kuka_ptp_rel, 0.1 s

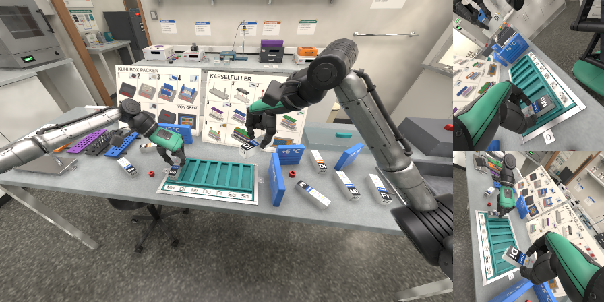R joints 59 29 -34 116 56 -98 18, 468 -59 1085, -1 0 -100, 77 64 0, 11, tips 16 29 124, 16 64 125, 6 45 62, -10 43 56, -22 42 51. L joints 79 51 -79 78 116 -72 -77, 528 207 928, 5 -1 -100, 8 100 -1, 11, tips 16 -29 124, 16 -65 125, 6 -45 62, -10 -43 56, -22 -42 51. Torso joints 279. Base. Head 3 36. Camera 126 4 1342, 75 4 -66, 5 -100 0

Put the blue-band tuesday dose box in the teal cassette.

R: GRIP(0.0)
L: PTP_REL {A1 0.14, A2 -0.97, A3 -0.31, A4 -1.34, A5 -0.10, A6 -0.90, A7 0.24}
L: GRIP(0.0)
